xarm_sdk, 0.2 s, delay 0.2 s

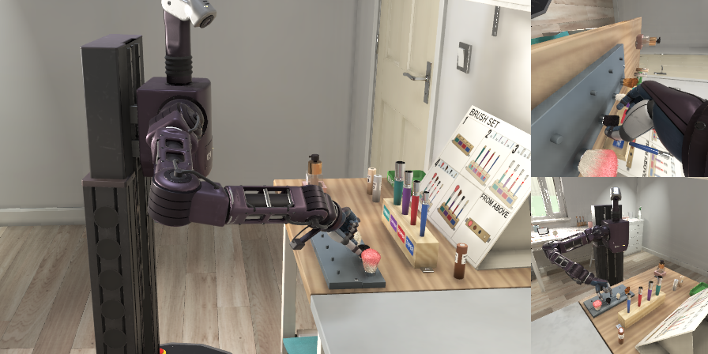R 472 -270 47, 70 9 -71, -13 99 0, 22, tips 13 15 105, 13 63 105, 5 37 62, -9 34 56, -18 33 50. Base. Camera 351 -1564 637, -5 95 -32, 100 6 1
arm.set_servo_cartesian([471.7, -269.7, 47.3, -179.9, 44.8, -172.7])
arm.set_gripper_position(232)
arm.move_thumb(12.8, 15.2, 104.7)
arm.move_index(12.9, 62.8, 105.3)
arm.move_middle(5.5, 36.9, 62.3)
arm.move_ring(-8.6, 34.2, 55.5)
arm.move_little(-17.9, 32.7, 49.8)
base.move(0.0, 0.0, 0.0)

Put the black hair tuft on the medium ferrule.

arm.set_servo_cartesian([486.6, -267.9, 35.7, -179.8, 44.9, -172.7])
arm.set_gripper_position(228)
arm.move_thumb(13.1, 15.5, 104.9)
arm.move_middle(4.7, 37.0, 63.2)
arm.move_ring(-8.7, 34.0, 54.8)
arm.move_little(-17.6, 32.8, 49.7)
base.move(0.0, -0.1, 0.0)
